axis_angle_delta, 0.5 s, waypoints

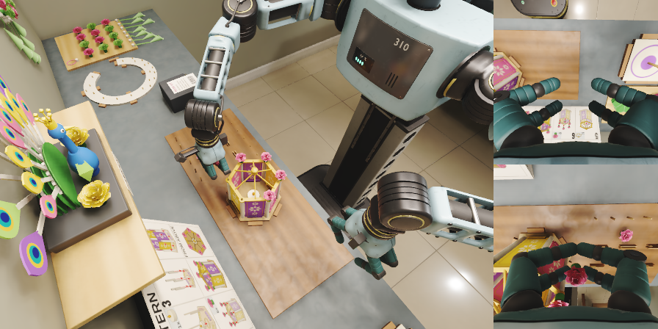R 563 -100 120, 0 0 -100, -1 -100 0, 0, tips 19 -5 109, 19 8 109, -19 14 109, -19 -13 109. L 425 294 210, 1 0 -100, 0 100 0, 36, tips 19 26 110, 19 -26 111, -19 -26 110, -19 26 110. Base. Camera 709 322 789, -30 -47 -83, -85 53 0

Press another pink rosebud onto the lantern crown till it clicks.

right position: 0.2 6.5 3.2; rotation: 1.00 -0.07 -0.04 0.4; thumb: 0.0 0.1 0.0; index: 0.0 -0.1 -0.2; middle: 0.0 -0.1 -0.1; ring: 0.0 0.2 -0.1
left position: 0.0 0.0 0.0; gripper: 3.6; thumb: 0.0 0.0 0.0; index: 0.0 -0.1 0.0; middle: 0.0 0.0 0.0; ring: 0.0 0.0 0.0
